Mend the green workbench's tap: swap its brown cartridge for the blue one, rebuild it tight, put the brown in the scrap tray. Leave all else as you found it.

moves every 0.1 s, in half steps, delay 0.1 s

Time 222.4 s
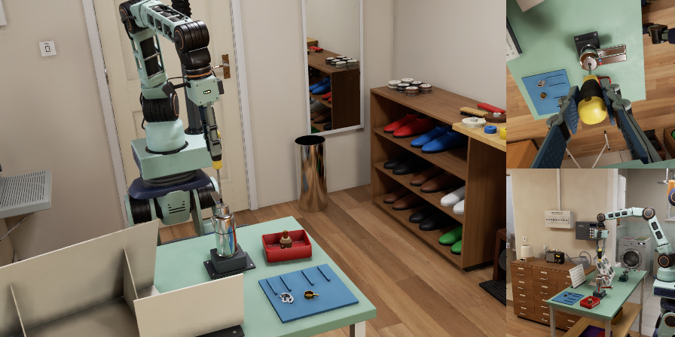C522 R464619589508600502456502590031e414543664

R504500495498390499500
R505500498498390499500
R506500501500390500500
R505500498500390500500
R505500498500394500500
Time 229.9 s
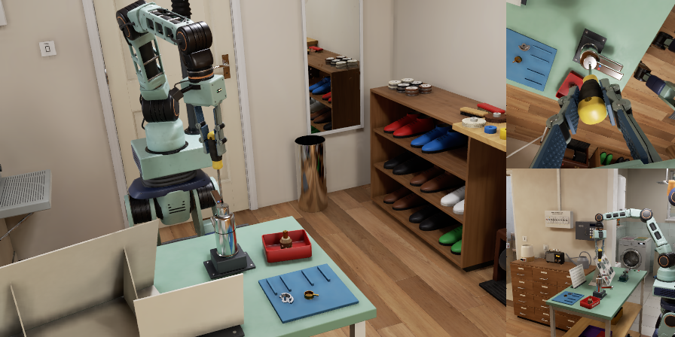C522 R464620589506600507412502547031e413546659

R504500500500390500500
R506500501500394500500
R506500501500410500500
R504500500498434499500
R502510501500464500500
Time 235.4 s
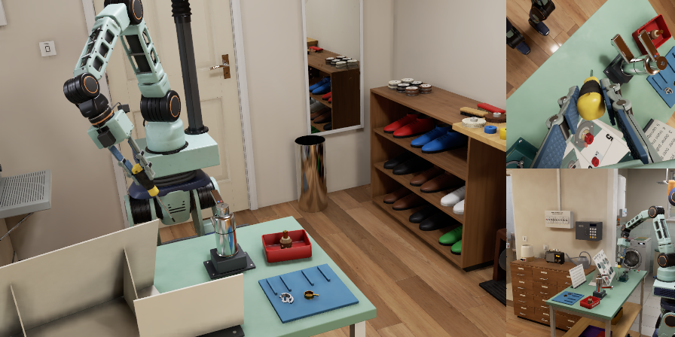C522 R410643603541591511589464471031e402540673

R452576505549576493500
R459576504551574494500
R466570502550568496500
R468564503545558496500
R479562504531538499500
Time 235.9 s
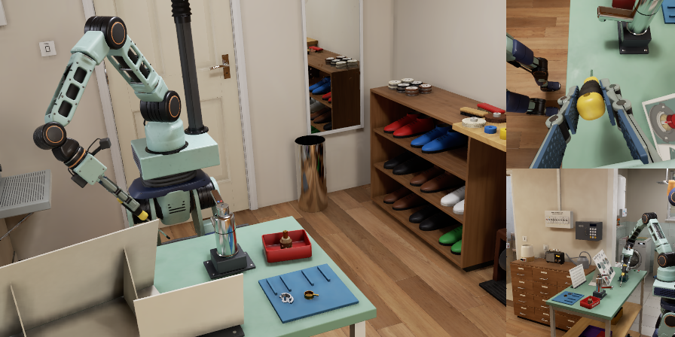C522 R398664604557580518544488411031e391552654

R488564501520520500500
R496554500508508501500
R496544498502502501508
R485536495
R471536491
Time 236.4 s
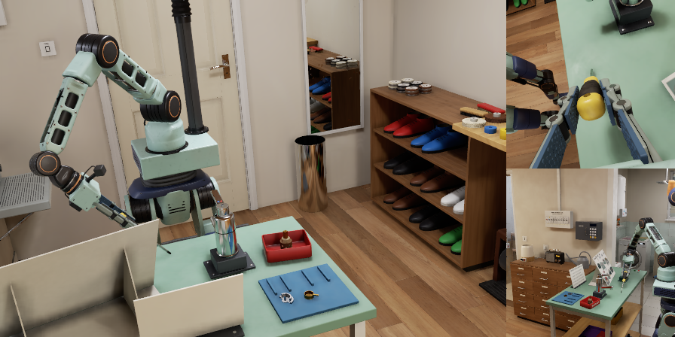C522 R395679604561577520531500405032e385563644

R464542488
R462548487
R465552489
R469554491
R475554493
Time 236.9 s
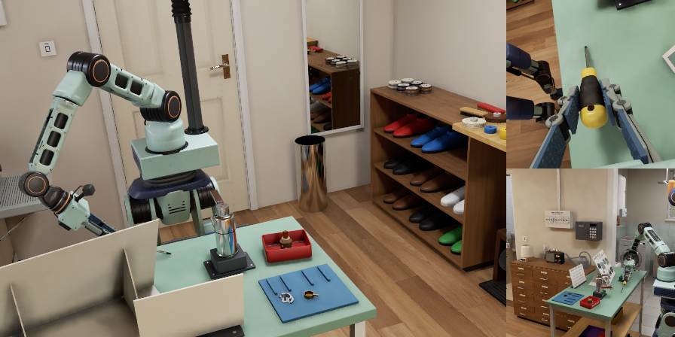C522 R385691601561576520531500405031e379574638

R480550496
R488542497
R493534497
R495530498
R495526498
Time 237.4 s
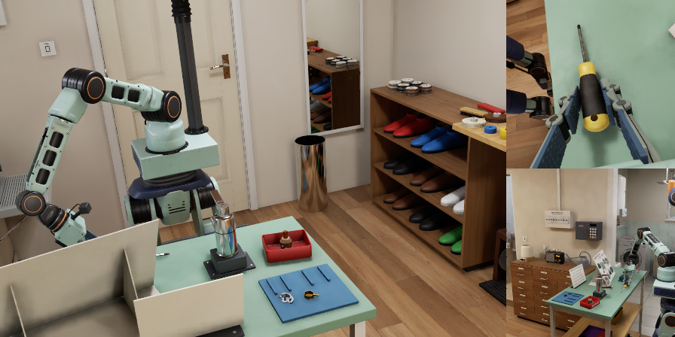C522 R381703600561577520531500405031e374585634

R498516499499500502500
hold
hold
R498506499500500500528
hold
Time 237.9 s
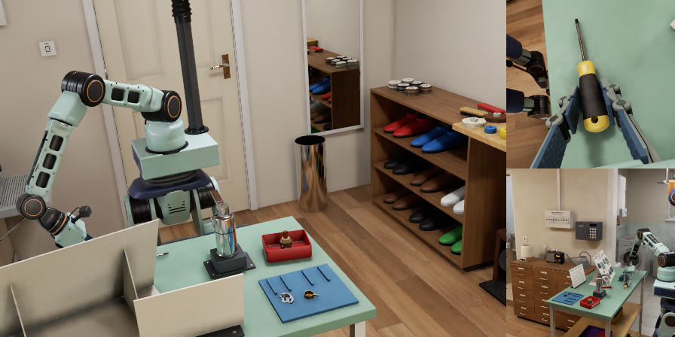C522 R381705599561577520531500405031e374587633

hold
hold
hold
hold
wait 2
R502476501
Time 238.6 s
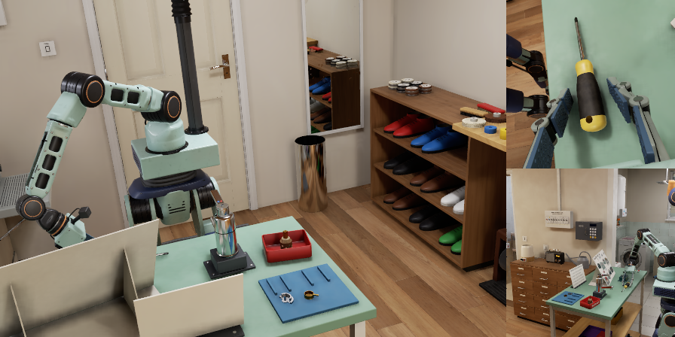C522 R380706599561577519531500405059e373587633

R502448501
R502422505
R503408512
R506402525
R511402535
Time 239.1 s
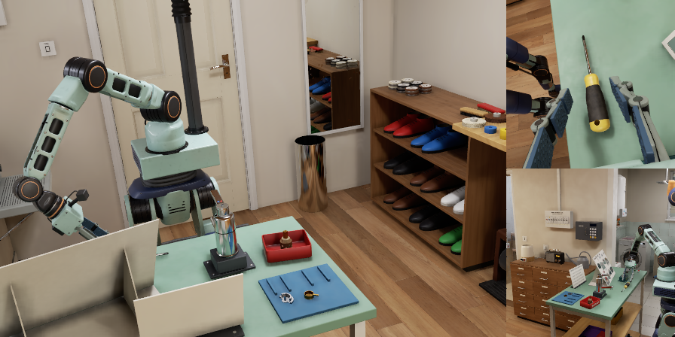C522 R381690601561577519531499405059e377576638

R512406538
R512412536
R509432528
R506452520
R504476511
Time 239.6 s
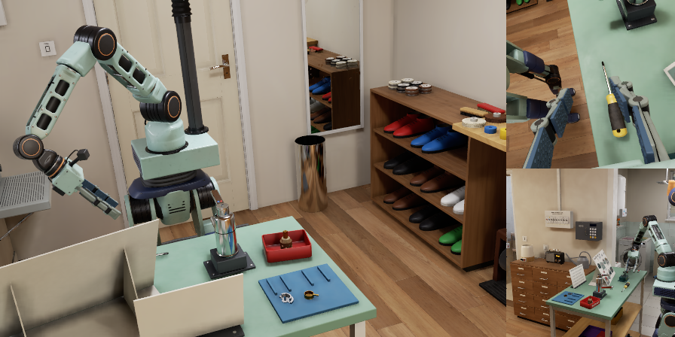C522 R384666610560578519531499405059e384557651

R501492503
hold
hold
hold
hold
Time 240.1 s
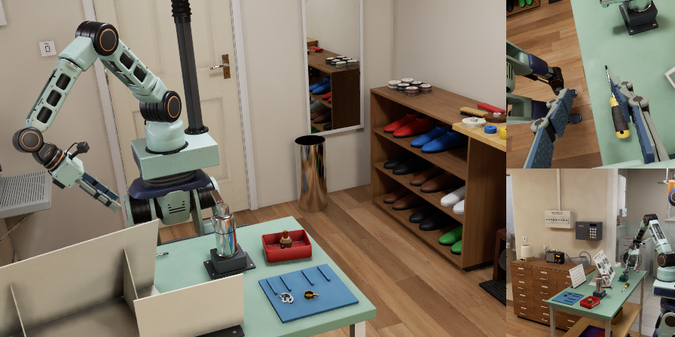C522 R384663611561577520531500405059e384556653

hold
hold
hold
hold
hold
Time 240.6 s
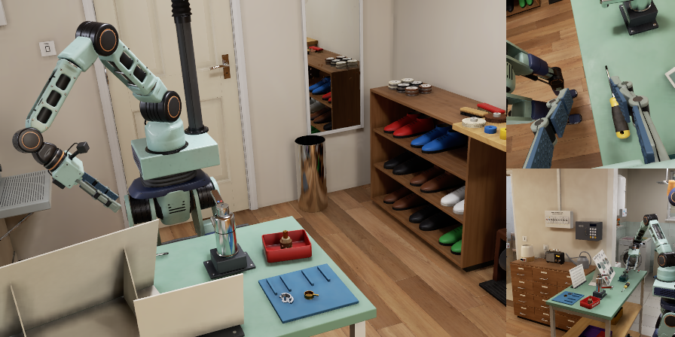C522 R384663611561577520531500405059e384556653

hold
